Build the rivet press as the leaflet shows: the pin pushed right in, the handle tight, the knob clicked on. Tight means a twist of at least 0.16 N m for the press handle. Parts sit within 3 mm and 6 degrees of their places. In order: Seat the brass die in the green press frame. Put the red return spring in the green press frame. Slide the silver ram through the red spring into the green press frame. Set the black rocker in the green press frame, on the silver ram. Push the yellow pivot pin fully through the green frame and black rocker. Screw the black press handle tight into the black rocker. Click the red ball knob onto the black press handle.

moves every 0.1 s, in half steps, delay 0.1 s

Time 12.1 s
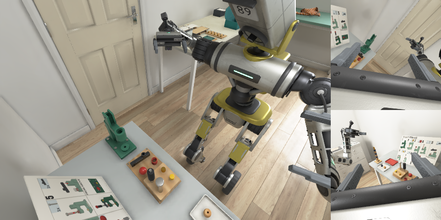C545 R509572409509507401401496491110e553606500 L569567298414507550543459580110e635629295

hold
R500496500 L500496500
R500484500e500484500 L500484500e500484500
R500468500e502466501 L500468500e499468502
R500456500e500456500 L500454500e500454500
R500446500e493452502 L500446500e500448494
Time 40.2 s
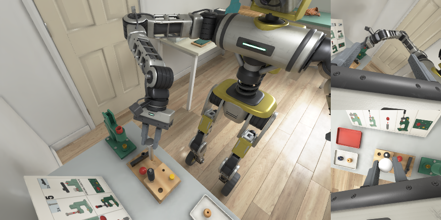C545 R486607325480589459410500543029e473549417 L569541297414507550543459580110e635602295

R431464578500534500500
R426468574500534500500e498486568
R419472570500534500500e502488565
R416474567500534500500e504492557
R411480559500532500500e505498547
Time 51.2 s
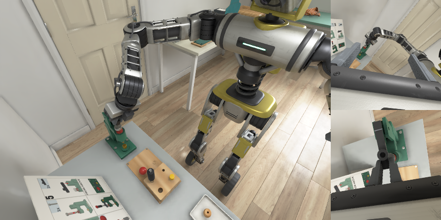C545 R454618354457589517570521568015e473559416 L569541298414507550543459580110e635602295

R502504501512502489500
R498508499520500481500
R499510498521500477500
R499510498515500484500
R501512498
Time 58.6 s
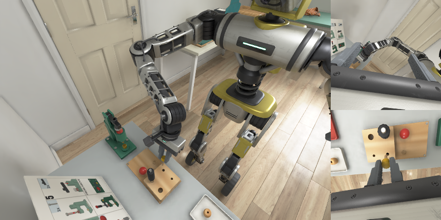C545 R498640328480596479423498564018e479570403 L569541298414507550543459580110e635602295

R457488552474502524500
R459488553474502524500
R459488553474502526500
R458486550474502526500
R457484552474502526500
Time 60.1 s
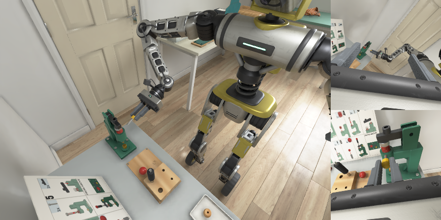C545 R466628369432530433429499571018e480571460 L569541298414507550543459580110e635602295

R459480553474502526500
R458482544476502524500
R456486520482502518500
R459492498488502511500
R474496490
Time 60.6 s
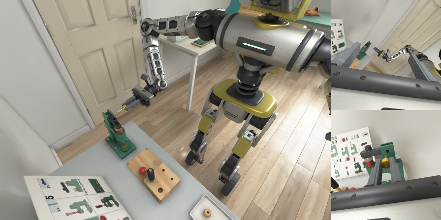C545 R455623379428502431431500572018e484570467 L569541298414507550543459580110e635602295

hold
hold
hold
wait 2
R497500497
R493500494
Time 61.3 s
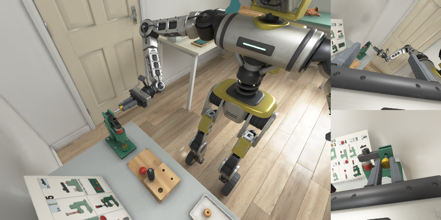C545 R453623378428500431431500572018e483571466 L569541298414507550543459580110e635602295

R490500491
R492500491
R492500493
R492500493
R492500491
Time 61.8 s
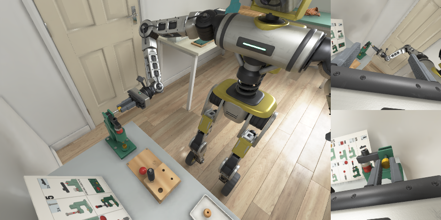C545 R451623376428500431431500572018e482572464 L569541298414507550543459580110e635602295

R490500491
R490500491
R490500491
R488500490
R489500488
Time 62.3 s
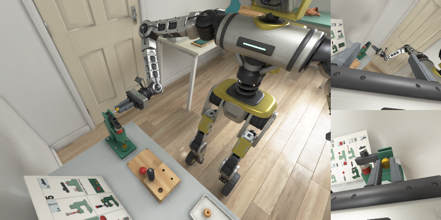C545 R449623375428500431431500572018e482572463 L569541298414507550543459580110e635602295

R491500489
R490500491
R490500491
R490500491
R490500491e495498490
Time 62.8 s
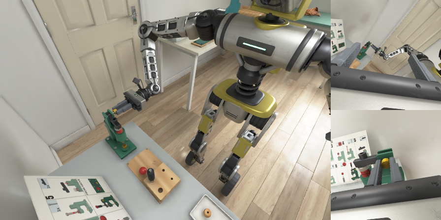C545 R446623373428500431431500572018e481572462 L569541298414507550543459580110e635602295

R490500491e494500486
R490500491
R490500491
R490500491
R489500488
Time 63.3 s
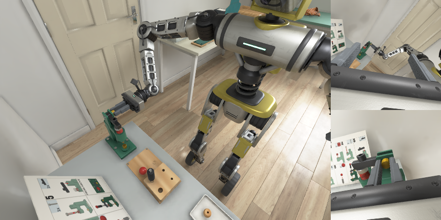C545 R445623371428500431431500572018e481572460 L569541298414507550543459580110e635602295

hold
hold
hold
R492500493
R495500496498500499515
R497500497
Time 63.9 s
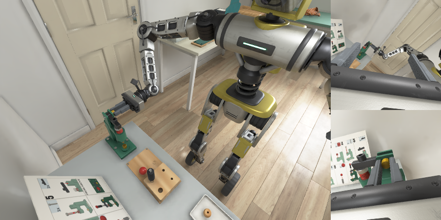C545 R445623371428500431431500572018e481572460 L570541298414507550543459580110e635602295

hold
hold
R503498505
R522500519502500501500
R541502529505500497500
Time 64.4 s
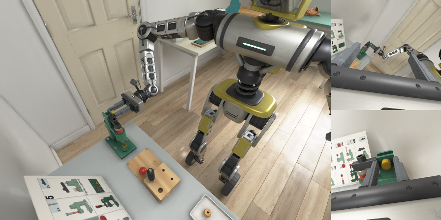C545 R445623371428500431431500572033e480572460 L569541298414507550543459580110e635602295

R559506518512498489500
R562512495521498479500
R550514467528498475500
R536514448528496475503
R530514440529496473500
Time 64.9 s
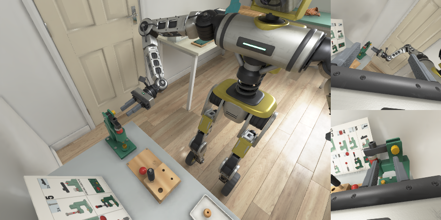C545 R458625372429519432430499572033e482570464 L569541298414507550543459580110e635602295

R528514441529496473500e476490449
R526514441529496473500e474488440
R526514441529496473500
R528514441531498472500
R529514444531498472503
